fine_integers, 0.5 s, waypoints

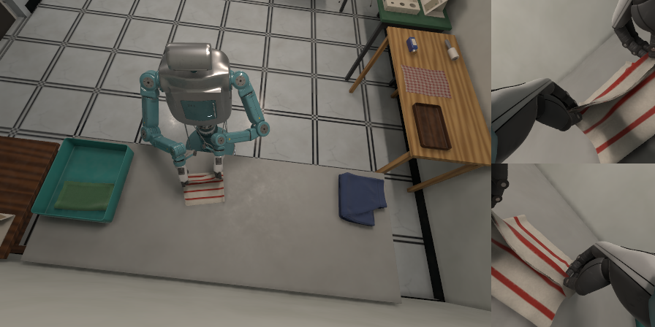R 546 -87 887, 3 0 -100, 100 3 3, 1, tips 16 39 123, 21 55 124, 4 55 125. L 524 100 904, 24 1 -97, -97 -2 -24, 0, tips 16 -42 122, 20 -56 125, 4 -55 124. Base. Camera 987 154 2195, -38 8 -92, 6 100 6
54557,-8656,88686,21711,22388,281,62,1627,3929,12313,2093,5500,12446,448,5482,12458,52387,9973,90373,-21078,20675,-2483,0,1635,-4197,12243,2021,-5618,12479,409,-5521,12433,0,0,0

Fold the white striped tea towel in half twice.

54845,-8665,88484,21756,22432,185,24,1750,5345,11784,2006,4558,12067,395,5131,12211,52776,9976,90172,-21126,20722,-2395,0,1725,-5414,11735,1995,-4681,12142,479,-5237,12263,15,1,0
